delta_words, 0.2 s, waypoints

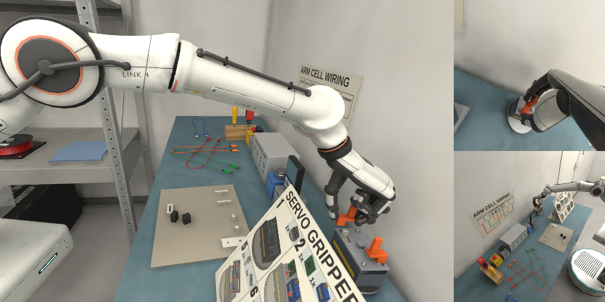R 311 374 430, 0 100 -1, 99 0 -11, 32, tips 22 39 177, 33 92 178, 9 93 178, -14 61 79, -31 60 72. Base. Camera 518, 2 44 90, 100 -4 0

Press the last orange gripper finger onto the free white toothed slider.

R right 11 down 4 near 7 tipaway 1 ccw 5 tipright 1 close 15t502524493i498488497m500489496r500500500l501500500 B500500500
